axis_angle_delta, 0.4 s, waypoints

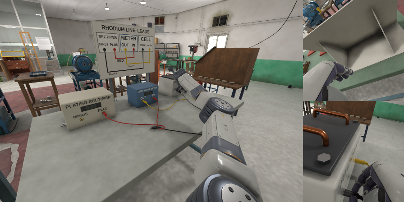R 430 -904 31, 42 -22 -88, -35 -93 7, 0, tips 17 36 106, 18 57 109, 7 45 62, -10 44 55, -22 42 51. L 379 393 176, 0 0 -100, -100 0 0, 96, tips 15 12 123, 21 -106 124, 4 -106 125, -13 -107 122, -28 -104 102. Head -55 23. Camera 103 -76 334, 52 -76 -39, -82 -57 0

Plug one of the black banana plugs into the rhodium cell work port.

right position: -0.2 0.0 0.3; rotation: 0.07 -0.39 -0.92 0.1; gripper: 1.1; thumb: 0.0 -0.9 0.1; index: 0.0 1.0 0.0; middle: 0.0 -0.1 0.3; ring: 0.0 -0.2 0.2; little: 0.0 -0.1 0.1
left position: 0.0 0.0 0.0
